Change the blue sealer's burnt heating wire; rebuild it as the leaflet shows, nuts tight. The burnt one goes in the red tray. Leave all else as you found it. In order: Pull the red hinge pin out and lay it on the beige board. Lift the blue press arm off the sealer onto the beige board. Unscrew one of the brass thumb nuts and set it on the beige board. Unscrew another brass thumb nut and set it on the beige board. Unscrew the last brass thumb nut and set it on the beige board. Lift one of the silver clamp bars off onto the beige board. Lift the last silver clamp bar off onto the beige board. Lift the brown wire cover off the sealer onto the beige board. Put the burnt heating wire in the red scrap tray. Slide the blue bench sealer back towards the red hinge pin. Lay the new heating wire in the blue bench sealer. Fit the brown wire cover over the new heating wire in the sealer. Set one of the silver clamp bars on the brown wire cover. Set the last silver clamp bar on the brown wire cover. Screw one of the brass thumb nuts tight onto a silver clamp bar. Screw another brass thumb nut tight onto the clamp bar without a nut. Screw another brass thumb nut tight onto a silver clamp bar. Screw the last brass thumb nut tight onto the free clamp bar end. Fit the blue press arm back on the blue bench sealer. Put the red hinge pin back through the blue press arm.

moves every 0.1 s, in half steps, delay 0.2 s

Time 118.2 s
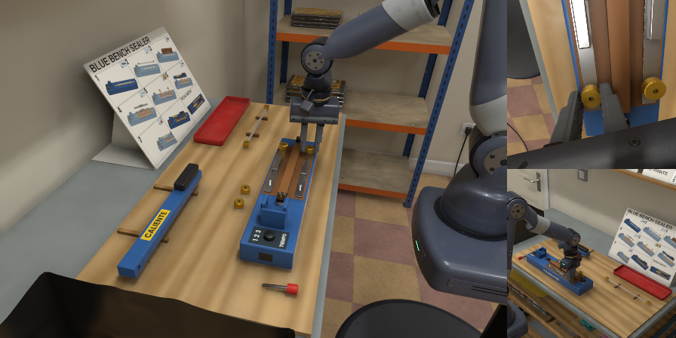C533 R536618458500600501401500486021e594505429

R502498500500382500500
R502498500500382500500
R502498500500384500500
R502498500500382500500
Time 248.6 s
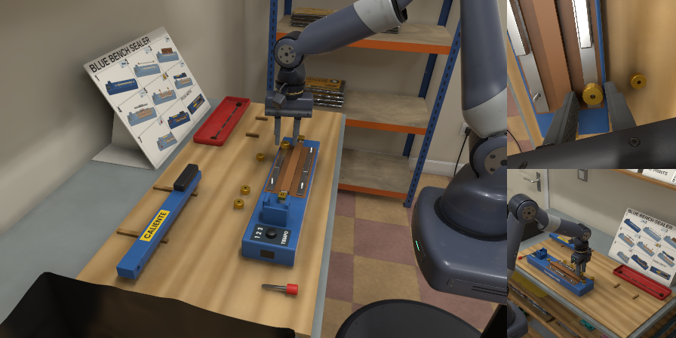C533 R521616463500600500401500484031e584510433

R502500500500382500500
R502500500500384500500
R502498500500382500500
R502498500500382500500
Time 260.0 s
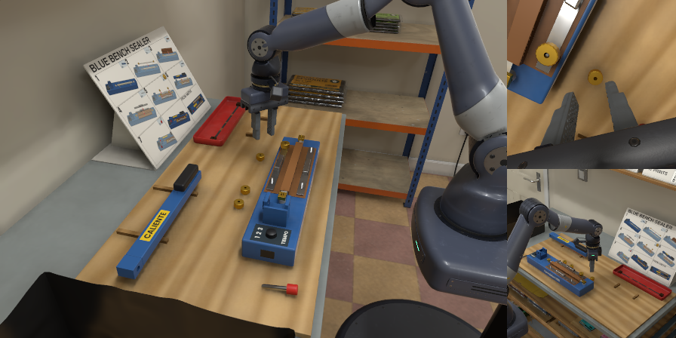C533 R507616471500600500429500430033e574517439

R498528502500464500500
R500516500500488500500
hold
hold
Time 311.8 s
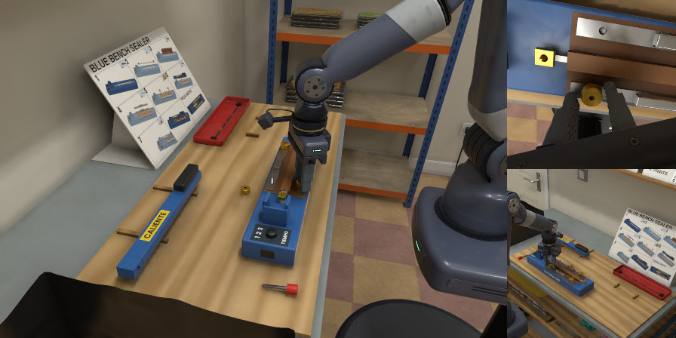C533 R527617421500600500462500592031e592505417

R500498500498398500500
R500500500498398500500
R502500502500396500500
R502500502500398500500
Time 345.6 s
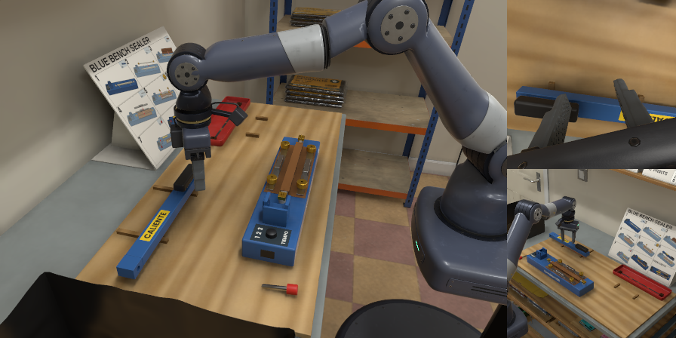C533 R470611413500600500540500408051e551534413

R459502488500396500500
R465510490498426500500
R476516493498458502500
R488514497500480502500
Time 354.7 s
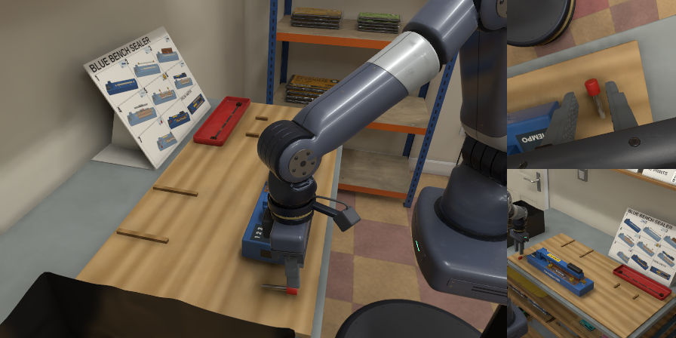C533 R518622361511599497475500403033e575517392

R502538504
R502534502500498500500
R502530502
R502522502
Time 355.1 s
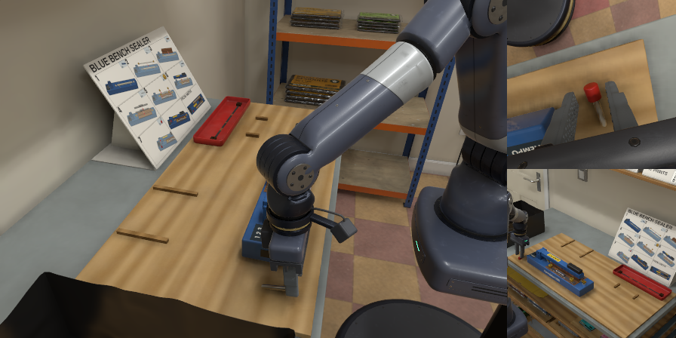C533 R518629362512599498476500403033e572519391

R502512504
hold
hold
R502498500498500500475
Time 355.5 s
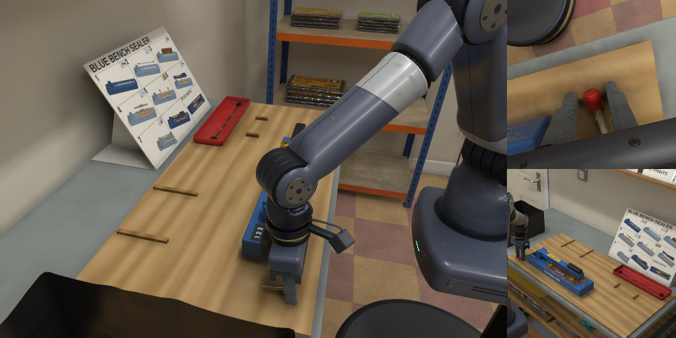C533 R518632362512599498476501403033e570521390

hold
hold
hold
hold
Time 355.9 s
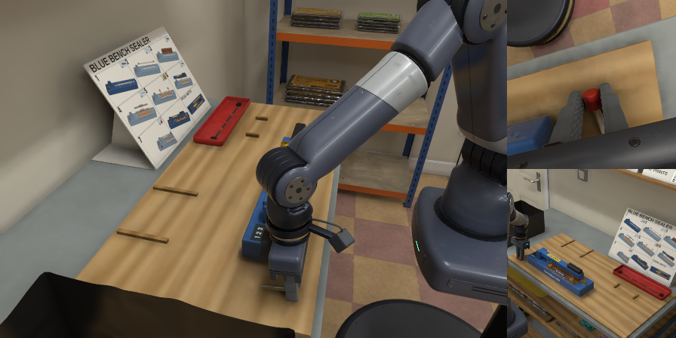C533 R518632362512599497476500403017e570520391

hold
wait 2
R500476502
R502450504500500502500
R511428516502500506500
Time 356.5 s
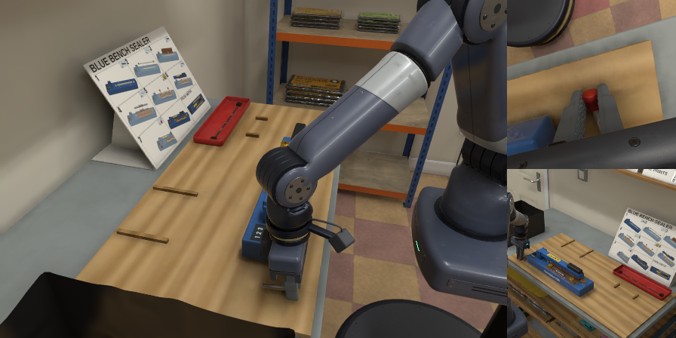C533 R518631362512599497476500403016e571520391

R522418533502500508500
R539434560502502510500
R558462585502502510500
R564482595502500508500
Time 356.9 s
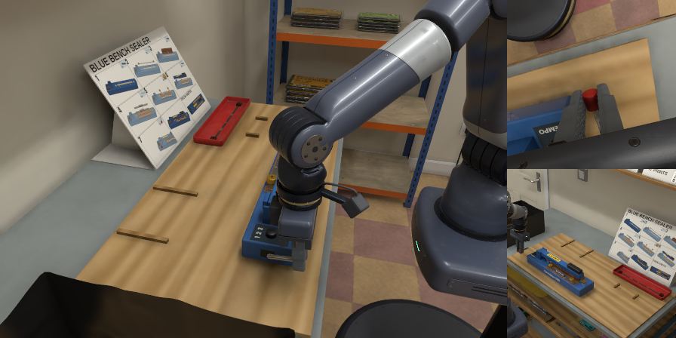C533 R522615369506600498476500403016e584510398

R558490589502500508500
R537496570
R514498549
R495500530502502500500
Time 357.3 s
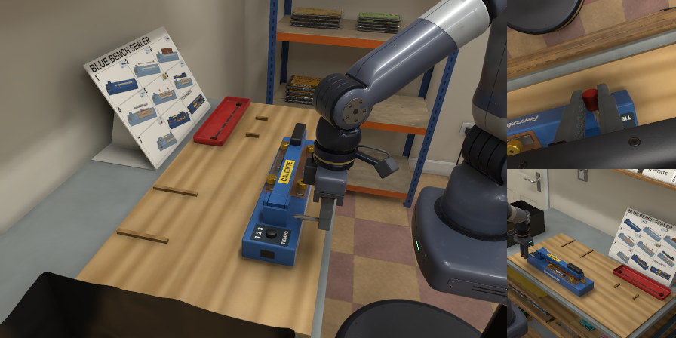C533 R534613388500600499475499403016e598503407

R485500515
R478500507
R480498505
R488498505
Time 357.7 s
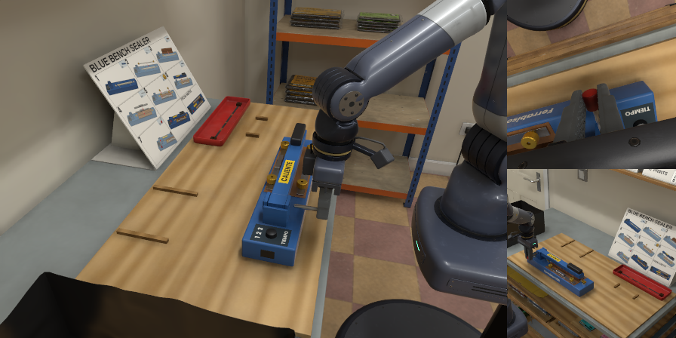C533 R532613391500600500475500403016e597504408

hold
R498498502
hold
R498498502
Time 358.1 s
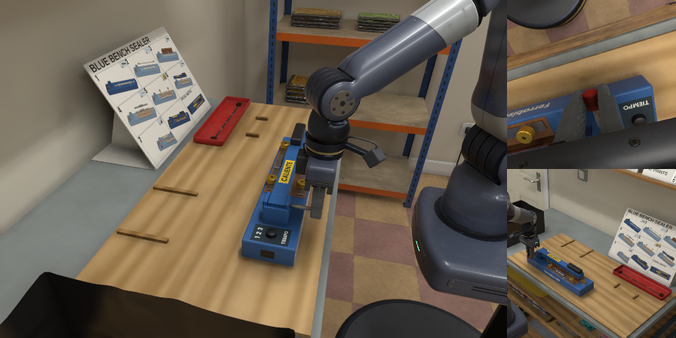C533 R530613392500600500475500403016e595504408

R488498505
R474498507
R468498509
R468498509
R470498509
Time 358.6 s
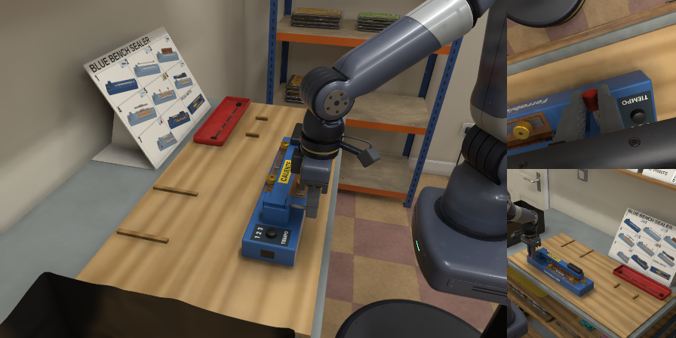C533 R526613393500600500475500403016e592505408

R474498509
R486498507
hold
R498498502
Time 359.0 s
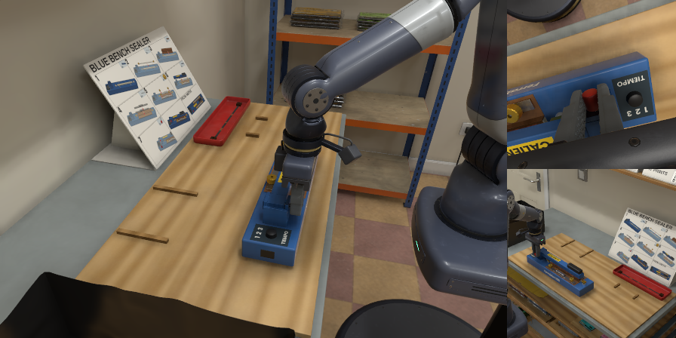C533 R520613394501600500475500403016e588507408

hold
R498498502500500502518
hold
hold
hold
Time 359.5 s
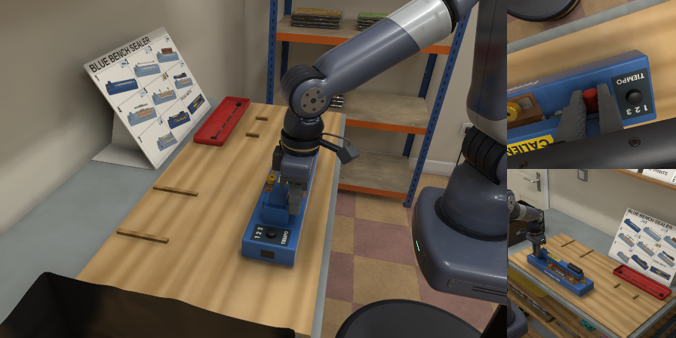C533 R520613394500600500475500403020e588507408

R500498498500500500500
hold
hold
hold
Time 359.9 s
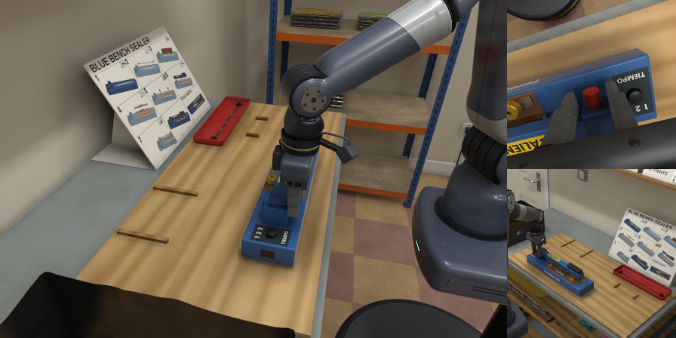C533 R520613394500600500475500403034e588507408

R500476502
R500450502
R506418504
R516398509500500500540
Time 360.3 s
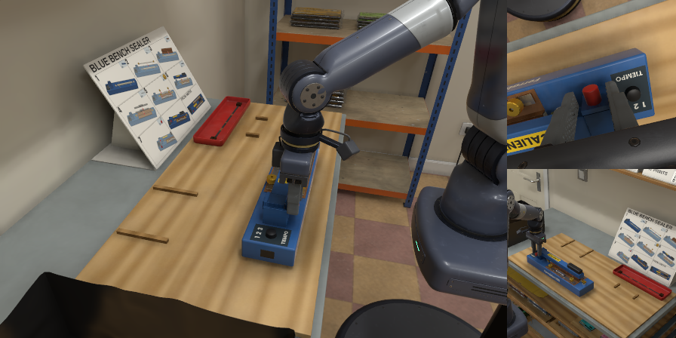C533 R520608394500600500475500403034e590506408

R541410524500500500540
R562434537500500500540
R562466535500500500540
R547488526500500498540
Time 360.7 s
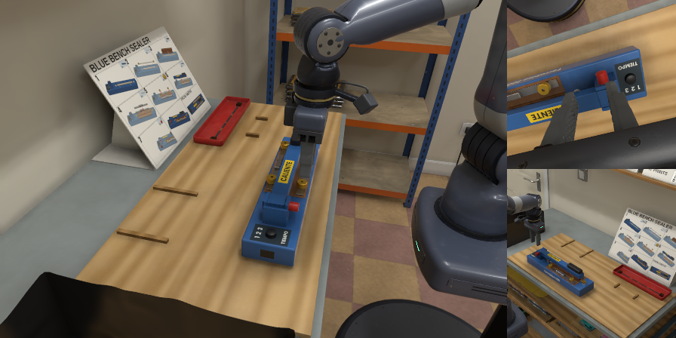C533 R529588400499600500475500403036e606501412

R525498515500500498539
hold
hold
hold
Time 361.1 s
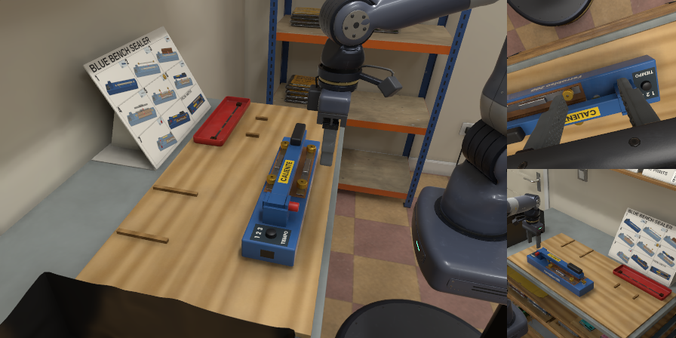C533 R534588402500600500475500403068e612500414

hold
hold
hold
hold
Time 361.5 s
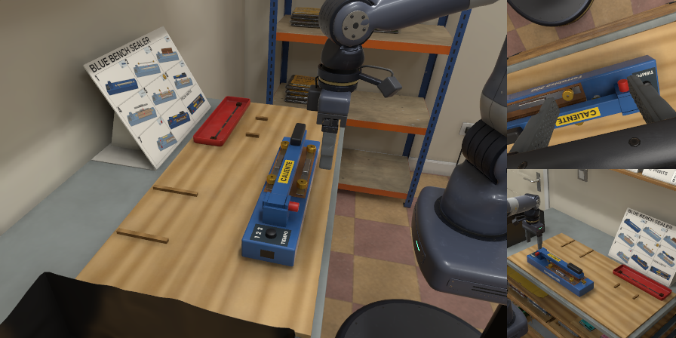C533 R534588402500600500475500403080e612500414

hold
hold
hold
hold
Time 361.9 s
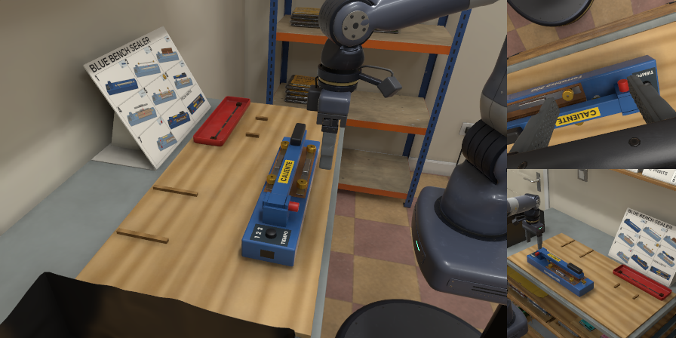C533 R534588402500600500475500403080e612500414

hold
hold
hold
hold
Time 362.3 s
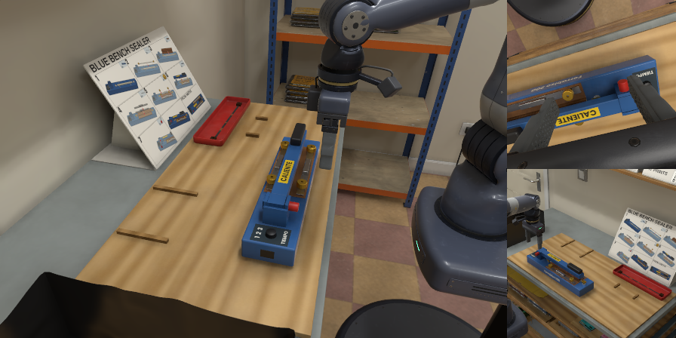C533 R534588402500600500475500403080e612500414

done
